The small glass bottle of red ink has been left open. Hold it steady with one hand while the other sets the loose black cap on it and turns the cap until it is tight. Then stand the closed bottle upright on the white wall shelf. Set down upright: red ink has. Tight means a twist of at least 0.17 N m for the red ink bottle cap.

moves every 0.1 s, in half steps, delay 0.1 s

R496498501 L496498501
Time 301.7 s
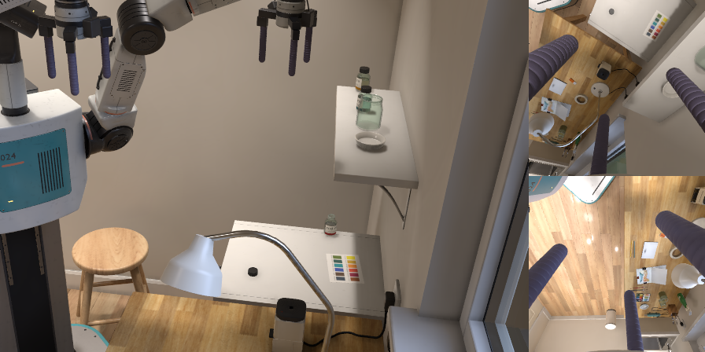C528 R410621575500600500578500563116e324600551 L523627636500600500578500563116e433603629

R500502500501500498500 L496504505500498500500
R504506499502500494500 L496514511
R515514499507500488500 L498532523500494500500
R526524499512500479496 L498554535500488500500
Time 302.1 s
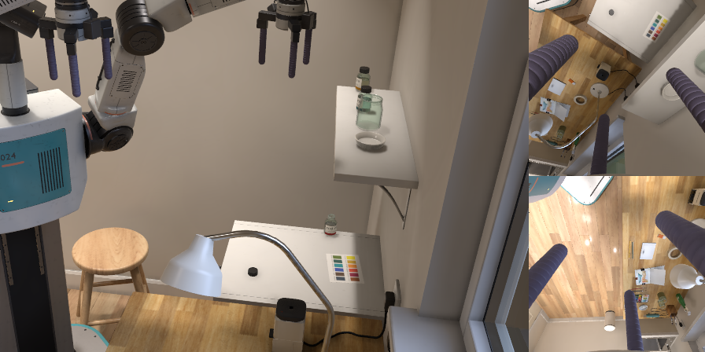C528 R411623575503600501578497563116e324600550 L523630638500600500577500564116e433604628

R534532500514500473500 L499570544500484500500e500518460
R539534499515500469494 L500580553501484498497e507522458
R543536499519500466500 L500586558501482498500e511524464
R540536500519500466500 L500588559500482500500e518524468
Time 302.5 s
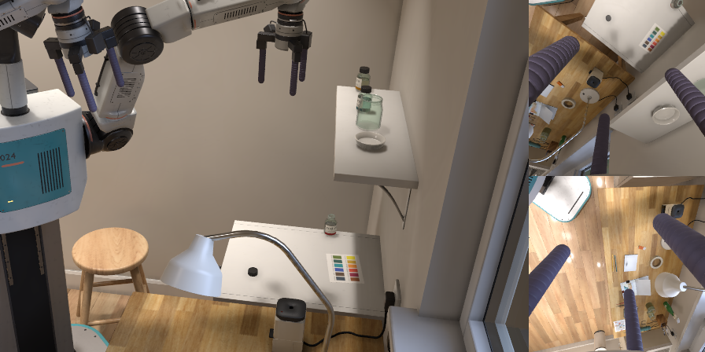C528 R421631574526596514574471561110e322611531 L524649650500600499567500574113e433608619

R539536499519500466500 L500588559502482501500e525524473
R539534497519500466496 L500588559503482499500e528526476
R538534495517500466500 L500588559501482498500e532528482
R536534494517500466500 L500586558501482498496e539528486
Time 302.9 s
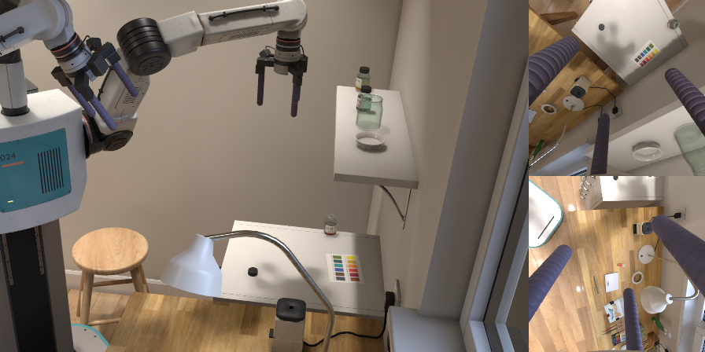C528 R430638574545585525565449556106e319620520 L524667661500600500558500582113e437612615

R534534493519500464500 L500586558502482501500e542528490
R532534493519500466496 L500588558502482501495e544530495
R531534492517500466500 L500588558501482498500e548532498
R529532491517500466500 L500586558501482498500e548532503
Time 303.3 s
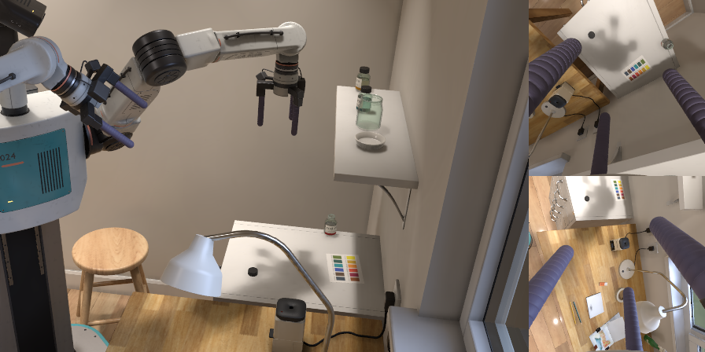C528 R439647572567564537547425546102e314637505 L525689676500600500544501590108e449619614

R527532491519500466500 L500586559501482498500e552534508
R527532491519500466496 L500588559501482498500e553536511
R526530488517500466500 L502588558503482499500e554536515
R524532487517500466500 L503588556500482500497e554538522
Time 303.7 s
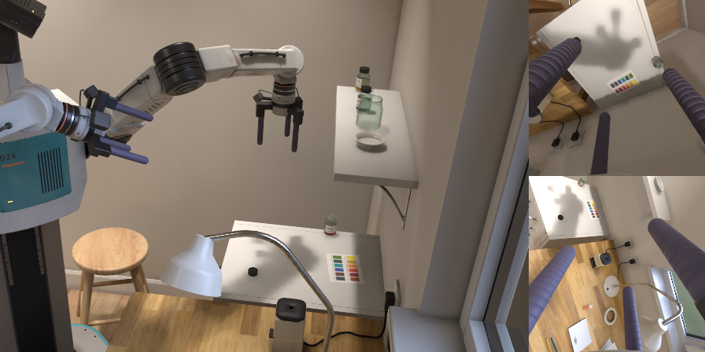C528 R445654570579543543529411535098e311649499 L525707687500600500533500594108e458624616

R521530489516500468500 L504588553500482500500e555542524
R517530487516500468496 L507590551501482498496e554544526
R516526486515500469500 L510582544501484498500e548542526
R511522487514500473500 L511572534501486498500e541540523
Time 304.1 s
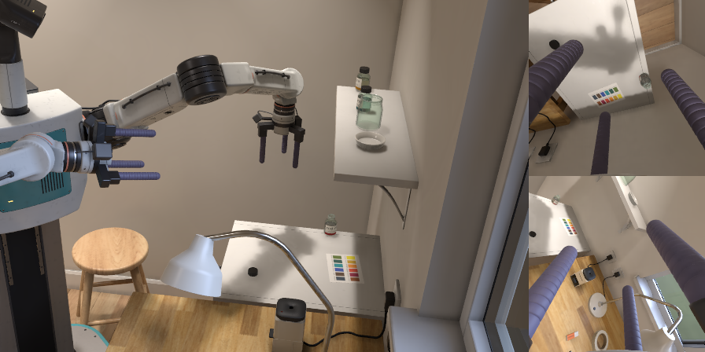C528 R450661567587517547506403523094e308664494 L527728699500600499520501598104e470633623

R509520488513500475500e506564489 L513564528501486498500e535538521
R506518489512500479500 L515558523501488498500
R505516491511498481500 L515550516501490498500
R505512493509500482500e515586499 L516546514501490498500e512514509
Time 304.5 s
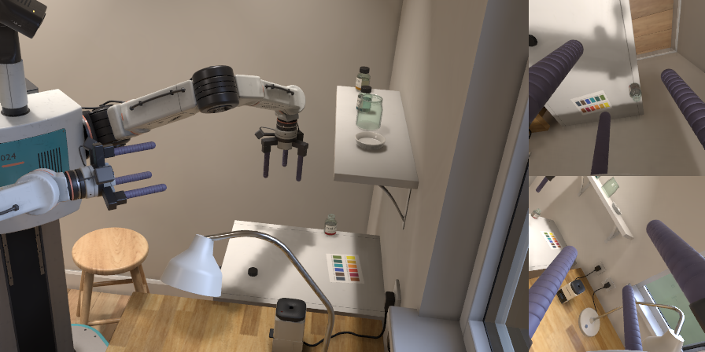C528 R453666565587495549488402513094e309682491 L531743705500600500509500600104e480642630

R503512492509500482497 L514546514500490500497e524536515
R503512492511500481500 L519550513500490500500
R505514491511500481500 L524556511500488500500
R504516489510500478497 L526556510501486498500
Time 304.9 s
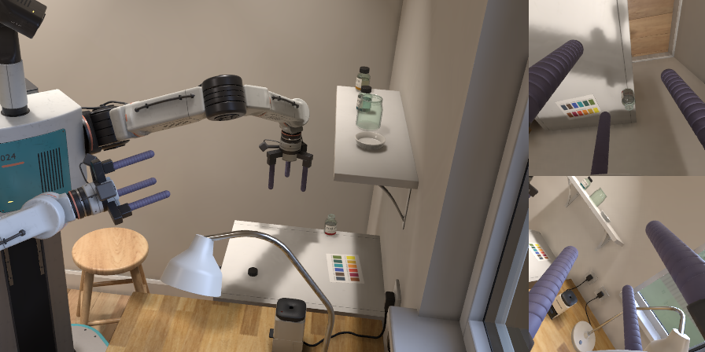C528 R454669563586480547475403505091e312702493 L536756708499600500500500600101e485650635

R502516490511500476500 L530558506501486498500e524546517
R500516487513500475500 L535564502501486498500e525556518
R502514488512500479500 L532554499501488498500e519544518
R501510492507502486500 L522534499501492498500e513532511
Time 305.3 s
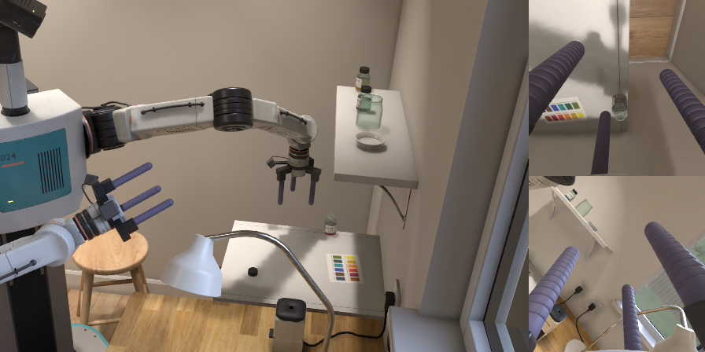C528 R455673560581464545460408498089e313715496 L542768709499600500491500600101e489658639

R495504496505500493500 L511514500
L501502498
R496498501
hold
